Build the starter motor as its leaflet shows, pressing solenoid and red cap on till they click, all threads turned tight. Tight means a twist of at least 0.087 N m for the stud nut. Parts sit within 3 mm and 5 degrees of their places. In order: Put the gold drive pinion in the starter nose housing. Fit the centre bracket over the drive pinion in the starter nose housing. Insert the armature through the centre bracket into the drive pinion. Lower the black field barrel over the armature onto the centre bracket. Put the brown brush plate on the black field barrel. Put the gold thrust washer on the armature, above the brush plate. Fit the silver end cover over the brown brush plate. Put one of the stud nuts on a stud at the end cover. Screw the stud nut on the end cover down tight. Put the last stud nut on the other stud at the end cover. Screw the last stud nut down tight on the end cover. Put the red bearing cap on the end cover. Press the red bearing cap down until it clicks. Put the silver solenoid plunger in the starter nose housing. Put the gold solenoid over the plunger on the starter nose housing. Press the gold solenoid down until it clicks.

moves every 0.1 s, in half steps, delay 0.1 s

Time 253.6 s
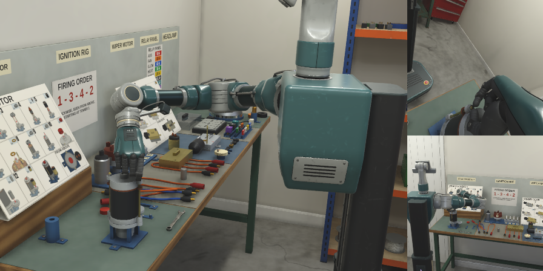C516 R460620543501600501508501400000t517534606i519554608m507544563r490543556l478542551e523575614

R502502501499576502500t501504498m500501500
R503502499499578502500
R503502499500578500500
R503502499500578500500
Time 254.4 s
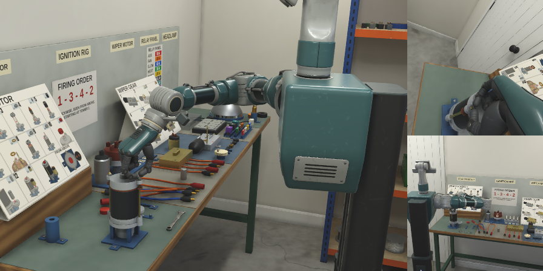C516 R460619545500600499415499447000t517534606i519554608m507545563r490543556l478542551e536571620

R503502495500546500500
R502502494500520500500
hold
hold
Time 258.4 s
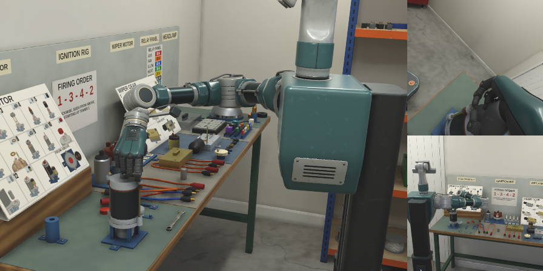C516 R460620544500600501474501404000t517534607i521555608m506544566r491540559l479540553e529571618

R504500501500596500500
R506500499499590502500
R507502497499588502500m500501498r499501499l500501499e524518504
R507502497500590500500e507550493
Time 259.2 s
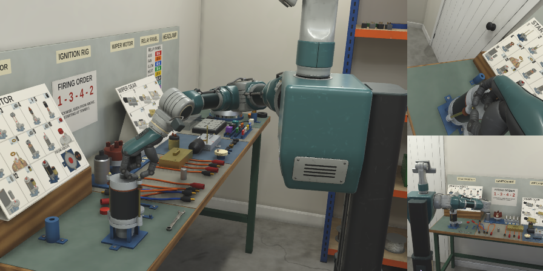C516 R461619545499600499404499473000t517534607i521555609m506545563r490543556l478542551e535576619

hold
hold
R502500497
hold
hold
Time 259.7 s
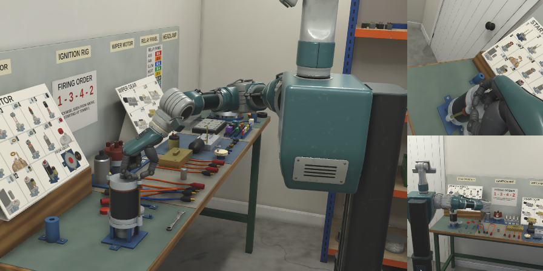C516 R461620545499600499404499473000t517534607i521555609m506545563r490543556l478542550e535577619

hold
R502498497
Rt503511494i500488492
hold
hold
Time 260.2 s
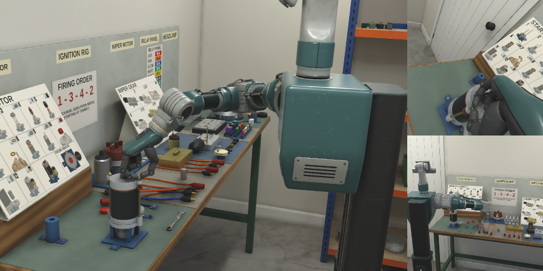C516 R461619545499600499404499473000t518534606i519554608m506545563r490543556l478542550e535577619

R501500496t501508496i501491494
R502500494t501503498i501496498
R502498494500494500500t500499500i501500500
R500498493500484500500i500501500
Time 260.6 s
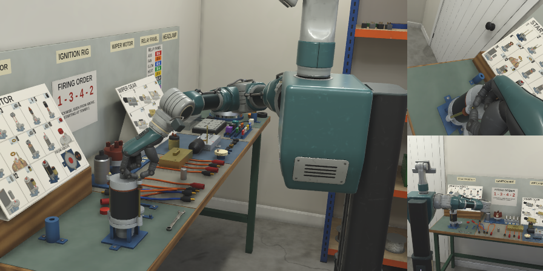C516 R461619545499600499404499471000t518534606i519554608m506545563r490543556l478542550e535577619

R500498493501456498500t500498500i500502500
R502500494501428498500t500497500i500503500e510474510
R499500497500414500500t500494501i500506500m500500501r500500501l500500501
R499498497499410502500t500497500i500506500m500499505r500498504l500498504
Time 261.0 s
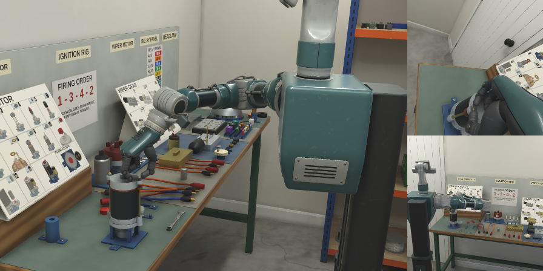C516 R461620544500600500426500433006t518530607i519558608m506545563r490543556l478542551e536573620

R502498494498406499500t500501500i499505500m500498507r500499503l501497504
R502498494500402500500m500499507r500498506l500499503
R503500492500398500500m500500506r500500504l500500502
R506500492498396499500m500501504r500500504l500500502
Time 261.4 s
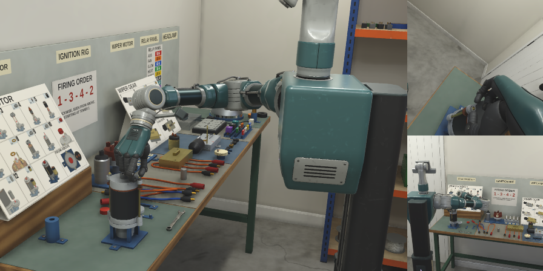C516 R461620544500600501486501401007t518531607i518563608m506543571r490541562l478540555e527576616

R507498493498394499500r500500502
R506500495500394500500t499501500m500500501r500500502l501500502e424502452
R505502496500414500500m500500501r500500502e438492460
R504500498500454500500r500500502l500500502
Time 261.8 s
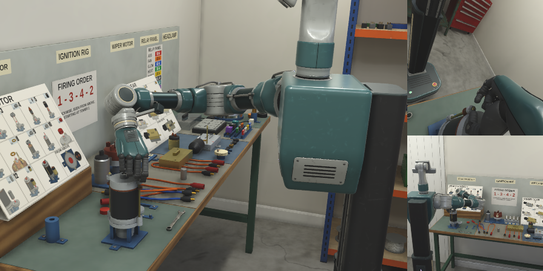C516 R461620543500600500555500416007t517531607i518563608m506543574r490541565l479540557e512577607

Rr500499501
hold
Rl501500501
hold
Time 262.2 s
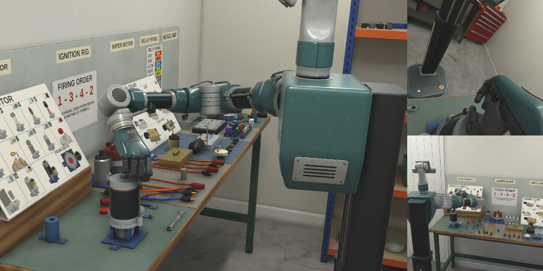C516 R462620543500600500560500420007t517532607i518563608m506544574r490540566l478540559e511577606

hold
R501500496502500501500
hold
hold
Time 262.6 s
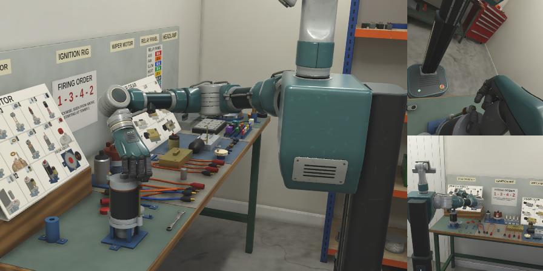C516 R461620543500600501560501420006t517532607i518563608m506544574r490540566l479540559e511577606

hold
Rt500505500i500494500
hold
Rt500499499i500494499
Ri501494499
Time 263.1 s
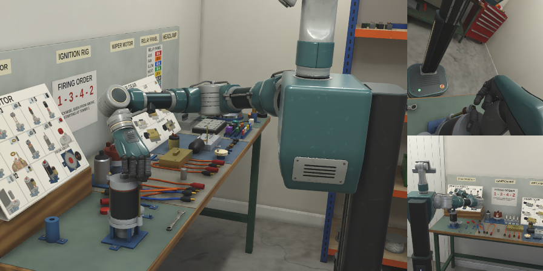C516 R461620543500600501559501420002t517534607i518557608m506544574r490540566l479540559e511577606

Ri501494499
hold
Rt501503499i501498498
Rt501508497i501495496m500500497r500500497l500500498
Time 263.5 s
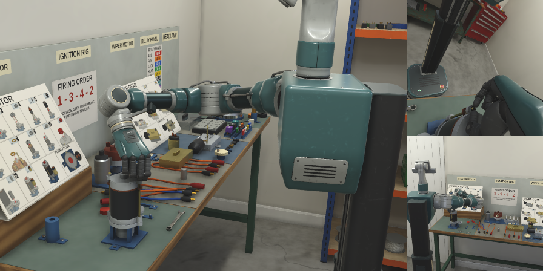C516 R462620543500600501560501420001t517532606i519553608m506544574r490540566l479540559e511577606

Rt501511495i501492494
Ri502491494m500500497r500500497l500500497
R501500498500520500500t501510495i502489493m500500497r500500497
R501502498500560500500m500500497r500500497l501501498
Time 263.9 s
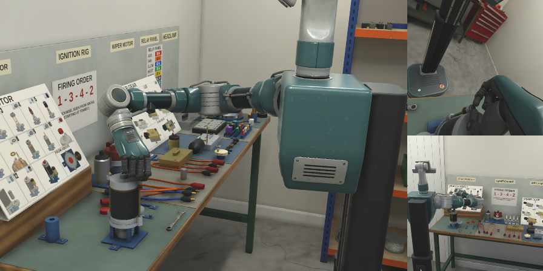C516 R461620543500600501556501417000t518534606i524554608m506544570r490540562l479540556e512577606

R500502500500592500500m500500497r500500497l501501498
R500502500500606500500e578486549
R500502500502608501500i499489494m500500497r500501497l500500498
R500502500502606501500
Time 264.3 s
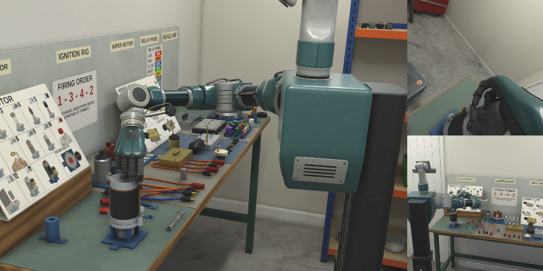C516 R461620544500600501488501401000t517534606i521554608m506544567r490540559l479541554e526574616

R500502500499602502500m500500497r500501498l500500498
R501502498499596502500
R503502499500592500500t502510495i500489493m500501498r499501498l500501498
R504502498500592500500e519528501
